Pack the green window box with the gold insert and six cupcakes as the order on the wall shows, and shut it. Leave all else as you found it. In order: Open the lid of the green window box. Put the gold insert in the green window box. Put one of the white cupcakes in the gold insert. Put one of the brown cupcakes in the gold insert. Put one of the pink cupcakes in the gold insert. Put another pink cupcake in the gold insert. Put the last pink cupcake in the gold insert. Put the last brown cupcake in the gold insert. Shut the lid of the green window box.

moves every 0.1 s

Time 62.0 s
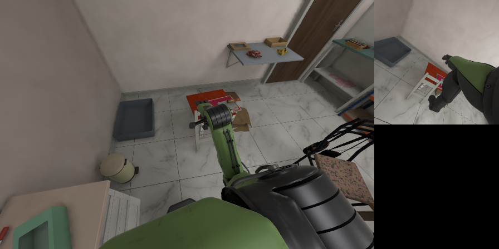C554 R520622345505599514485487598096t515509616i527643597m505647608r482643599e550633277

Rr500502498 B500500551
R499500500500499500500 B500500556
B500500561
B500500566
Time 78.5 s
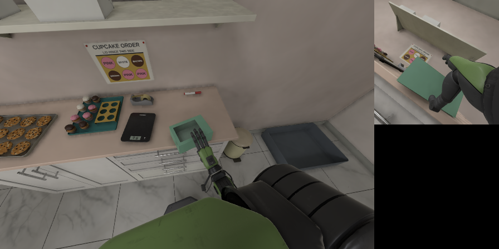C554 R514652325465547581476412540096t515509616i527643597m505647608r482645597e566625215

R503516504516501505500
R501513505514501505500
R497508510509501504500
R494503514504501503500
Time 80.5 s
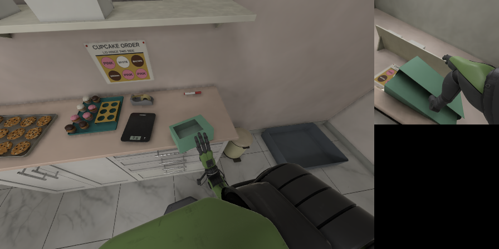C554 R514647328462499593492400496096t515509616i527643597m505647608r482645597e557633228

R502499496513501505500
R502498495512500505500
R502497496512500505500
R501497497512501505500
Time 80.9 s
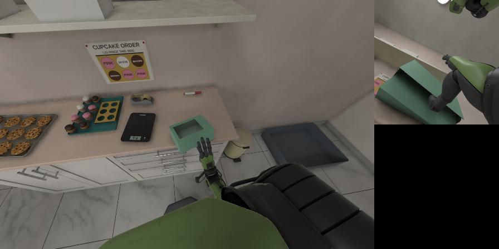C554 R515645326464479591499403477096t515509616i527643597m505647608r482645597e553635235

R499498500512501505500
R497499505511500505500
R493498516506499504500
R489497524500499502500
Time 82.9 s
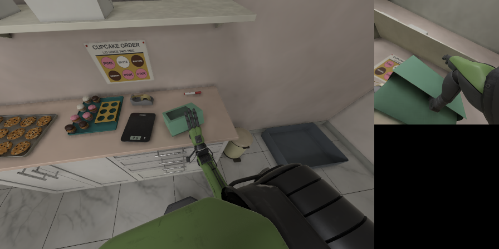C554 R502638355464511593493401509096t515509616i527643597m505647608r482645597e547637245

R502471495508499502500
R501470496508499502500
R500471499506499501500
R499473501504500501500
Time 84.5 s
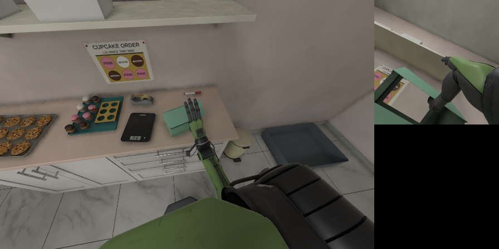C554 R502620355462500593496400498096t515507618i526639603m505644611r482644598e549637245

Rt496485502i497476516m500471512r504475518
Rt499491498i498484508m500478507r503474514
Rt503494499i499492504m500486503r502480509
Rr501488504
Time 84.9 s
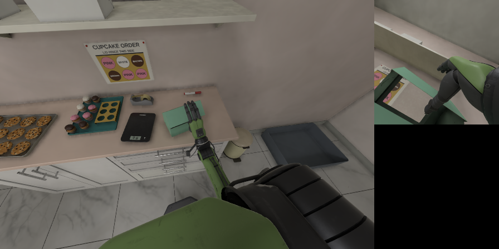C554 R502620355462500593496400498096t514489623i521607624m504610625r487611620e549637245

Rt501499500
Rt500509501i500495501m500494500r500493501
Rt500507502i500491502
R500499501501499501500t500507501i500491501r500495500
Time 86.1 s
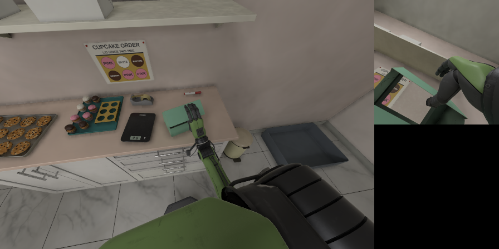C554 R502620355461498592498400497072t516503624i521589625m504592625r487592622e549637247

Rt500505500i500495500m500495500r500495500
Rt500504500i500495500m500495500r500495500
R500500500500499501500t500504500i500495500m500495500r500495500
Rt500504500i500495500m500495500r500495500
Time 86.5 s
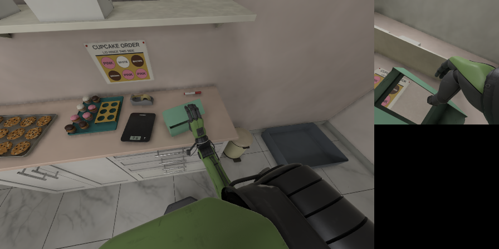C554 R502620356460496591499400496059t515509624i521582625m504585625r487585622e549637248

R500499501501500501500t500504500i500495500m500495500r500495500
R500499501501500501500t500504500i500495500m500495500r500495500
R500500501t500504500i500495500m500495500r500495500
R500500501500499501500t500504500i500495500m500495500r500495500
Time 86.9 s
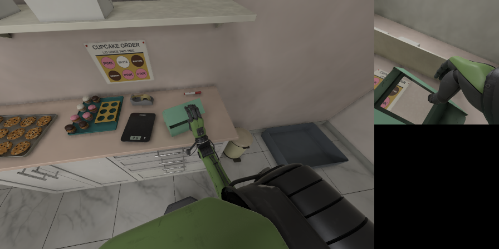C554 R502619356459495591500400495049t515514624i521576625m504579625r487579622e549637248

Rt500504500i500495500m500495500r500495500
R500499501501500501500t500504500i500495500m500495500r500495500
Rt500504500i500495500m500495500r500495500
R500500501501499501500t500504500i500495500m500495500r500495500
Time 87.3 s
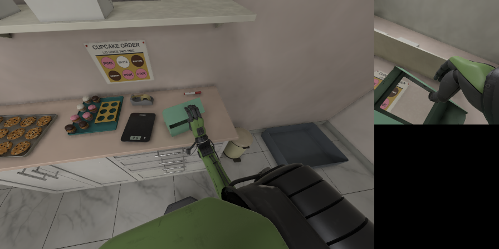C554 R502619356458494591501400494038t515518624i521569625m504573625r487573622e549637249

Rt500505500i500495500m500495500r500495500
R500499500t500505500i500495500m500495500r500495500
R500499500t500505500i500495500m500495500r500495500
R500499501501499501500t500505500i500495500m500495500r500495500
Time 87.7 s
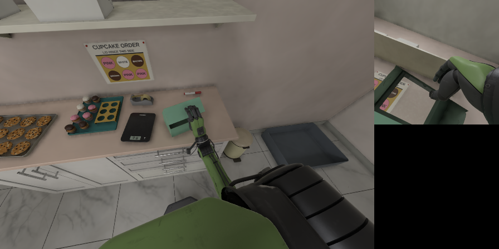C554 R502619357458493590502400493027t515523624i521563625m504567625r487567622e549637250

Rt500505500i500495500m500495500r500495500
Rt500505500i500495500m500495500r500495500
Rt500505500i500494500m500495500r500495500
R500500500501499501500t500505500i500494500m500495500r500495500
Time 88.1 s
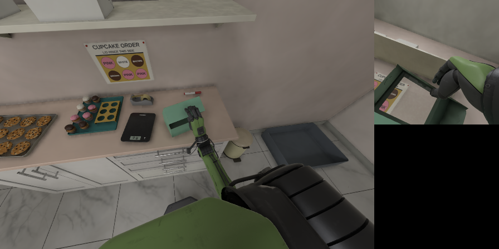C554 R502619357457492590503400492016t515528625i521557626m504561626r487561622e549637251

Rt500505500i500494500m500495500r500495500
R500499501t500506500i500495500m500495500r500494500
Rt500506500m500494500r500494500
R500499500501499501500t500506500m500494500r500495500
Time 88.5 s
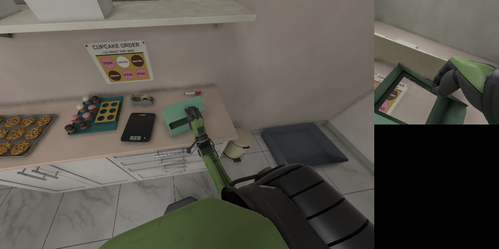C554 R502618357456490589504400491005t515533625i521552626m504555626r487555622e549637251

Rt500502499i500497499m500499499r500494500
Rt500507497i500492497m500499498r500494500
Rt501513495i499489496m500498498
Rt501517494i499489495m500497498r501497498
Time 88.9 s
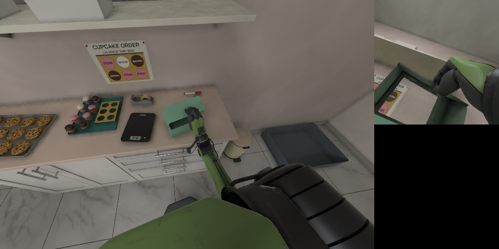C554 R502618357456489589505401490000t515536624i521550625m504552624r487549622e549637252

R500500501499500499500r501496498
R499498502498500499500i499489495m500498499
R498496502497501498500
R498495502496501498500
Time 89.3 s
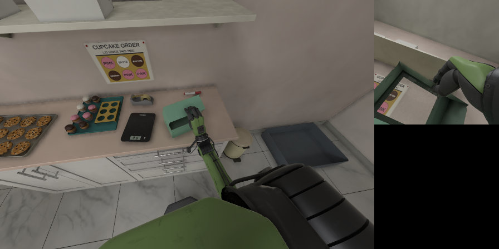C554 R502617358456491590504400492000t515538624i522550625m504551624r487549622e549637252

R498495502496500498500
R498495503496500498500
R497494503496501498500
R497494503496501498500
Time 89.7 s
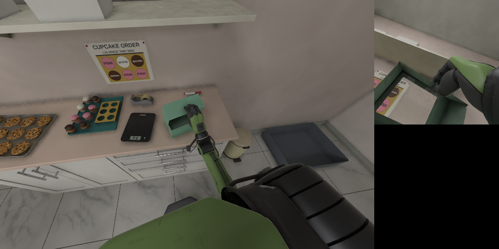C554 R501615359457497590501400497000t515538624i522550625m504551624r487549622e549637251

R497494503495501498500
R496493504493501497500
R496492506491502496500t502515495r501495498
R495493507489502495500
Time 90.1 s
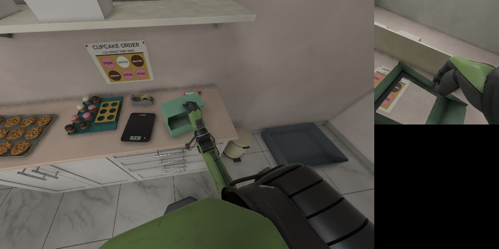C554 R500612361459508591497400507000t515538624i522550625m504551624r487549622e549637250

R495493508488503495500
R494491510488503495500
R493489512488503495500
R493489514487503495500
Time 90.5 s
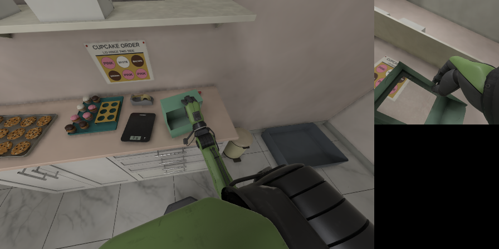C553 R498610365463524590491403522000t515538624i522550625m504551624r487549623e546637252

R493492514486502495500r502494497
R494497514486502495500
R494500515486502495500
R493498517486502495500
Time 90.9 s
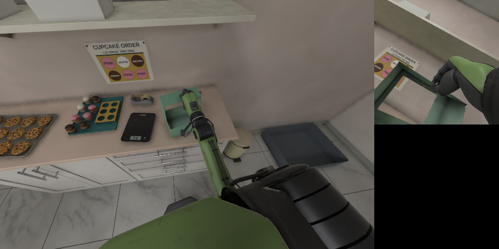C553 R496606371469544584485410542000t516538624i522550625m504551624r488550623e542637261

R492496519485502494500
R492496520484501494500
R493498520484501495500
R494500520485501495500
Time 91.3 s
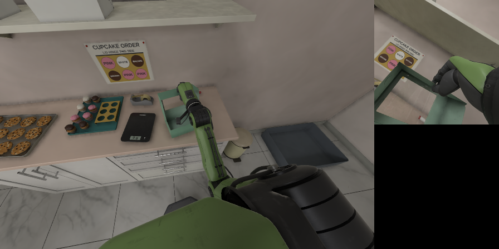C553 R492604378474562574479422558000t515538624i522550625m504551624r488550623e534634274

R495502521485501495500
R495504522485501496500
R496505521487501496500t502513495m500497498r501492496
R498505516490501497500
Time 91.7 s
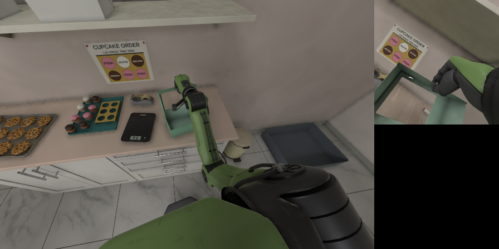C553 R490604386479576562475435572000t515538624i522550625m504551624r488550623e529629287

R500506510493501498500
R501506505
hold
hold
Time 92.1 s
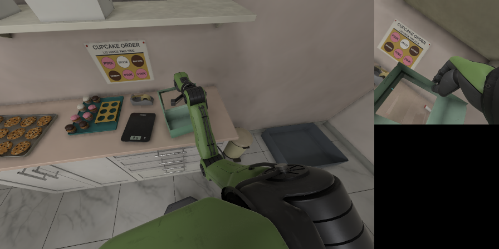C553 R489604388481579558474439575000t516538623i522550625m504551623r487549622e528627291

hold
hold
R499506505500500500500
R497508509501500499500
R496509511501499499500
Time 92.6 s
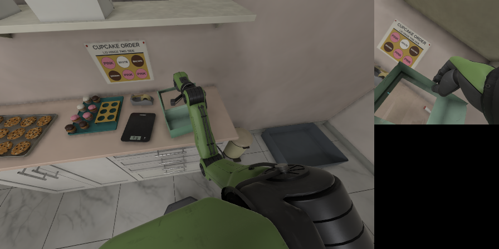C553 R488604390481579559474438574000t516538623i522549625m504551623r487549622e527627291

R496510511501500499500
R496512513503500501500
R495514515504500502500t502512496r502492496
R495518518504500502500
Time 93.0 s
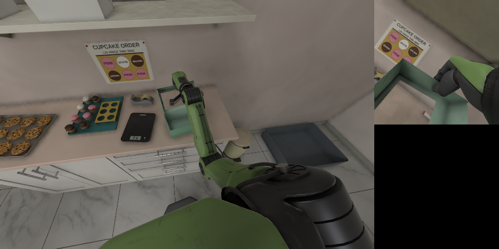C553 R486607395480576562473435571000t516538623i522549625m504550623r488548622e527626292

R495518520505500502500
R496512516504500502500m500499500r501496497
R498507510
R499503505
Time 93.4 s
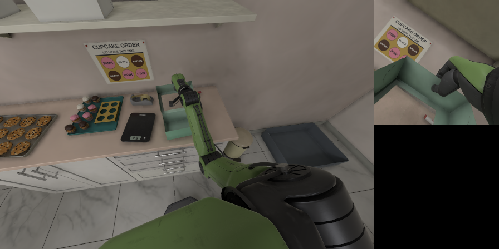C554 R484612401479572566475431568000t516538623i522549625m504550623r488547621e526626292

hold
Rt502513496r500497498
hold
hold
R501500500501500500500
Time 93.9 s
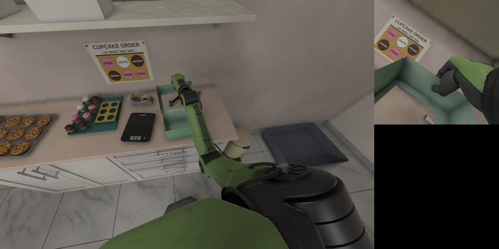C554 R484612402479572566475431568000t516538624i522550625m504550623r488548621e526625293

hold
R500501500
hold
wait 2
Rt501512496i498487495m501498499
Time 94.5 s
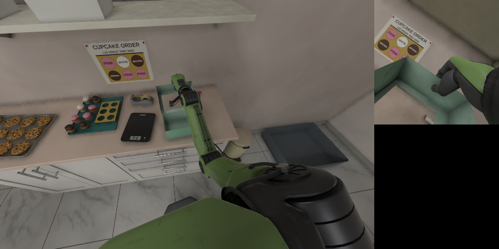C554 R485612402479572566475431568000t516538624i522550625m504550623r488548621e526625293

hold
hold
hold
Rt501514495m499500500
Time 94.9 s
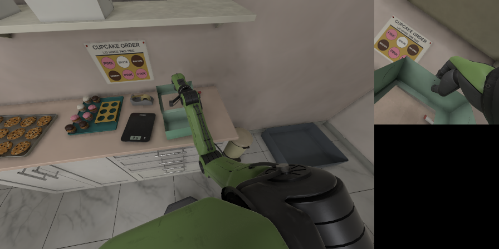C553 R485612402479572566475431568000t516537624i524550626m505549623r488547620e526625293

hold
hold
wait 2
Ri496486494m501499499r500498499
hold
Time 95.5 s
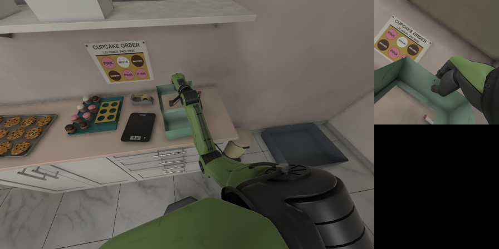C553 R485612402479572566475431568000t517537624i526549625m504549623r488547620e526625293

hold
Rt501515495i493486493m500500501r501497499
hold
hold
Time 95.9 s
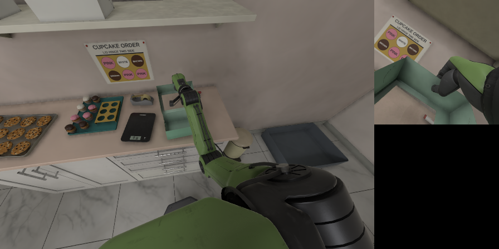C554 R485612402479572566475431568000t515538624i518549625m504550624r488548621e527625293

Ri500490496m500498499
Ri502492497
hold
Rt503513496i501489496r500497498
hold
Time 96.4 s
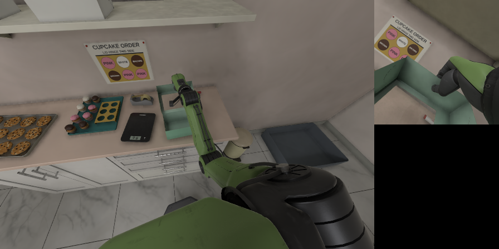C554 R485612402479572566475431568000t516538624i520550626m504549624r488548621e526625293

Rt502512496i499487495m500497498
hold
hold
Ri501490496r501498499
hold
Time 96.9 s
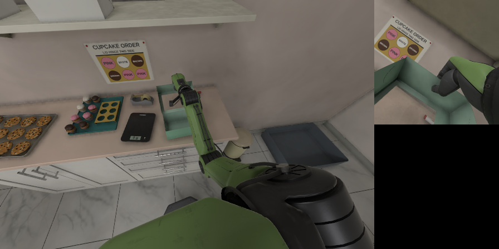C553 R485612402479572566475431568000t515537624i519551626m504549623r488547620e526625293

hold
hold
Rt502514495i500488495r500499500
hold
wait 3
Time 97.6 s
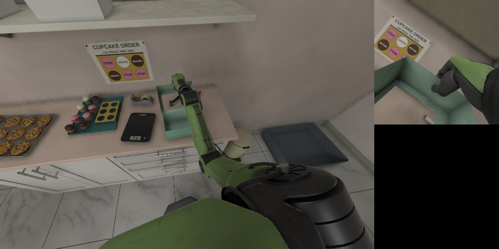C554 R485612402479572566475431568000t516538624i521549625m504549623r488548621e526625293

hold
Rt501512496i499488495m500496497
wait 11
Ri497487494m501495497
hold
hold
hold
hold
hold
hold
hold
hold
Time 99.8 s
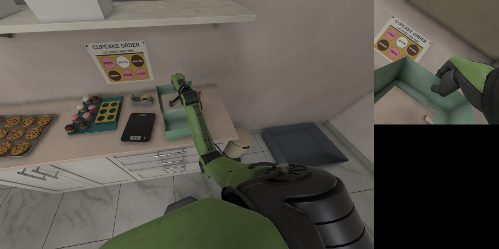C554 R485612402479572566475431568000t517537624i524548625m504548622r488548621e526625293

R498498494501500501500
R498495486503499503500
R499491477505499504500
R502488470505499505500
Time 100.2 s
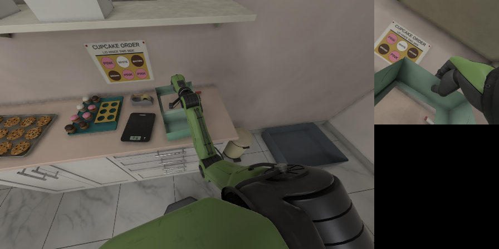C554 R484610398476570567477429566000t516537624i524548625m504548622r488548621e527628288

R506487468506500505500
R510488468508500504500
R511491469508500503500
R511494470508500503500
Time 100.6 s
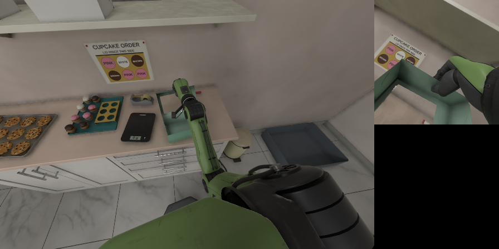C554 R488604383472560575481420557000t516537624i524547625m504548622r488548621e530633276

R508496476506500502500
R505498484504500501500
hold
R500500499t501514495m500497498r501498499
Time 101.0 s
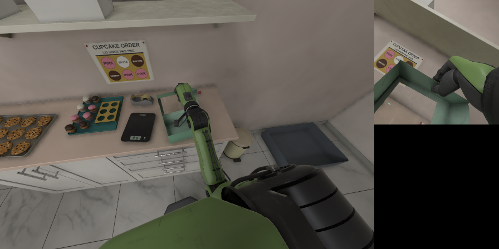C554 R490603376471555579483416552000t516537624i524547624m504548622r488548621e533636268

hold
hold
Rt501511497i496492497
Rt500504499i499498499m500499499r500499500
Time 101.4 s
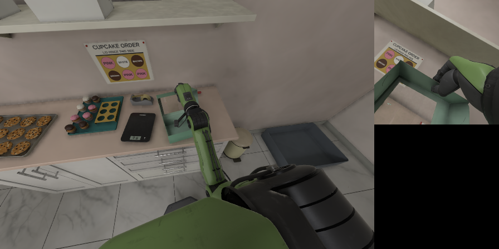C554 R490603376471555578483416552000t516536624i523547625m504548622r488548621e532636268

Rt500499500i501501500m500501500r500501500
Rt500498500i502503500m500502500r500503500
Rt500497500i502505501m500504500r500504500
Rt500496500i502506501m500505500r500505500
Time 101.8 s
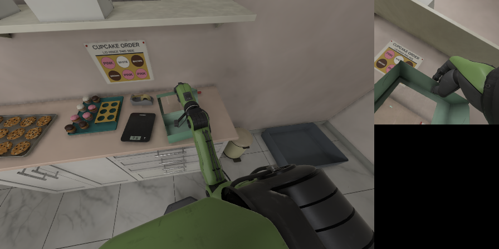C554 R490603376471555578483416552003t516534624i525551625m504551622r488551621e532636268

Rt500488500i501515501m500515502r500514500
Rt500481500i500520500m500521502r500524501
Rt499475500i497529500m500523503r500526501
Rt499474500i498528500m500530502r500526501
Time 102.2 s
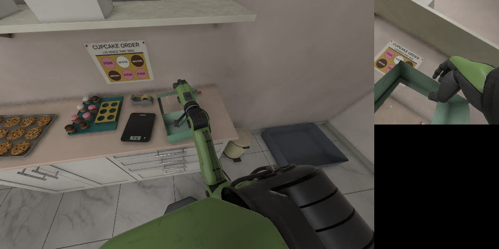C554 R490603376471555578483416552040t516516625i525571626m504571624r488573622e532636268

Rt500476500i498530500m500524502r499528500
Rt500483499i497523498m500525500r499523500
Rt500488498m500517499r500516499
Ri498506498r500509499
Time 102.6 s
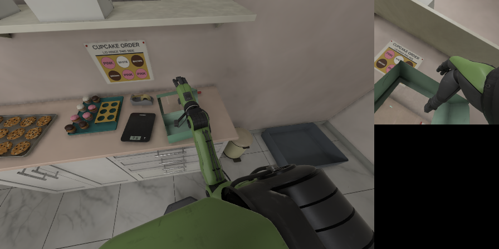C554 R490603376471555578483416552096t515490624i521604625m504603626r488603622e532636268

Rt500496499
hold
Rm500501500
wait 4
R501500497
R502500494501500500500
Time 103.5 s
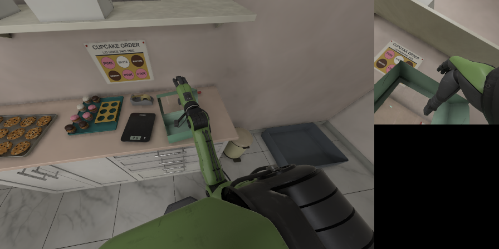C554 R490603375471555578483416552096t515488623i521606624m504606625r488607622e533636268

R502501493
R502501491
R503499488
R505498484499500500500
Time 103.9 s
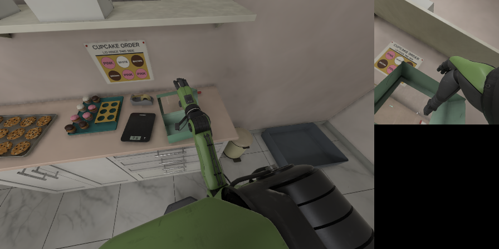C554 R491603372471554579483416551096t515488623i521606624m504606625r488607622e533636264

R507495478497500499500
R508493472496500498500
R509492471496500498500
R508494473496500498500
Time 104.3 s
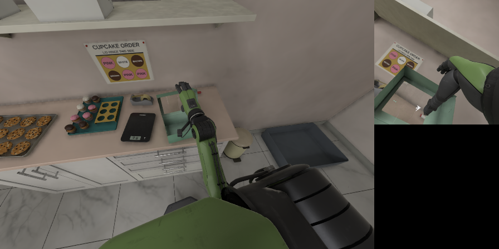C554 R495601360472558576481419555096t515488623i521606624m504606625r488607622e534637257

R506496480496500499500
R504497488
R502499495499500499500
hold
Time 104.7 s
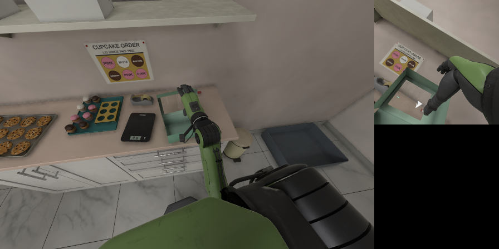C554 R497600354473562574480421558096t515488623i521606624m504606625r488607622e534637253

hold
hold
Ri499500500m500493500r500499500
Ri497500500m500467494r500479501
Ri495500500m501444473r501447486
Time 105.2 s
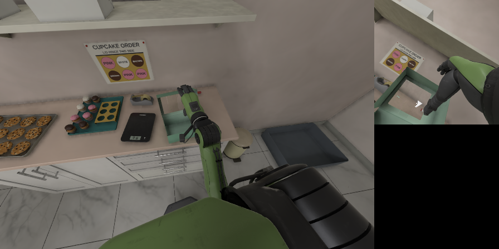C554 R497600354473562574480421558096t515488623i520606624m504596625r488602622e534637253

Ri495500500m502448456r502437456
Ri498499500m500471460r502457446
Ri498501500m500491474r502485459
Ri499500500m501498490r501498486
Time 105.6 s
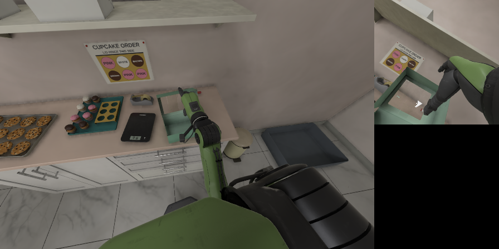C554 R497600354473562574480421558072t515488623i516606624m505544579r490540571e534637253

Ri499500500m501499495r500500495
R500499499t500504501i499496501
R500494499501500501500t500512501i499489501
R500488500t500511501i500489501
